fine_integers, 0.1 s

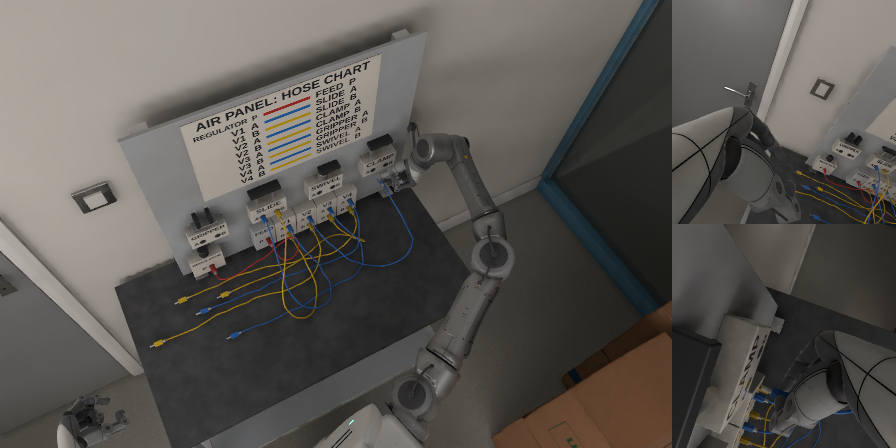R 607 -619 215, 50 68 -54, -16 -54 -83, 0, tips 18 40 122, 19 62 123, 7 48 68, -11 47 60. L 462 277 449, 15 -79 -59, -97 -24 8, 13, tips 16 -30 122, 18 -72 123, 7 -47 80, -11 -43 71. Base. Camera 10 137 1598, 36 -35 -87, -67 -75 2
60663,-61940,21511,-21209,4798,-4789,0,1792,3981,12189,1890,6215,12293,709,4849,6762,-1084,4731,5973,46243,27674,44895,18837,-14182,8827,1314,1625,-2986,12249,1811,-7158,12336,701,-4684,7975,-1090,-4338,7100,0,0,0

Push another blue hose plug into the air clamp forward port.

60660,-61889,21486,-21206,4796,-4777,0,2136,4660,11922,1958,5620,12012,708,4930,6727,-1081,4728,5979,46272,27653,44884,18828,-14173,8831,1301,1654,-2980,12251,1809,-7157,12332,696,-4687,7933,-1095,-4419,7046,19,-8,1
